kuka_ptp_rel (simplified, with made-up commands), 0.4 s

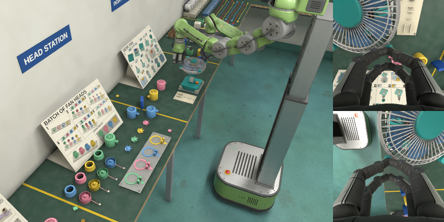R joints -8 -15 54 74 122 147 130, 463 -141 197, 1 2 -100, 100 -1 1, 0, tips 19 -4 145, 18 6 145, -18 5 145, -18 -5 145. L joints -20 43 4 55 135 127 65, 610 0 198, 0 0 -100, 0 100 0, 0, tips 18 3 145, 18 -7 145, -18 -4 146, -18 5 146. Torso joints 826. Base. Camera 71 1599 1197, 27 -72 -64, -93 -38 3

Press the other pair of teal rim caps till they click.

R: PTP_REL {A1 -0.08, A2 -1.34, A3 2.83, A4 -0.22, A5 -2.11, A6 2.57, A7 -2.01}
L: PTP_REL {A1 -0.05, A2 -1.40, A3 1.94, A4 1.82, A5 -2.33, A6 3.65, A7 -2.25}
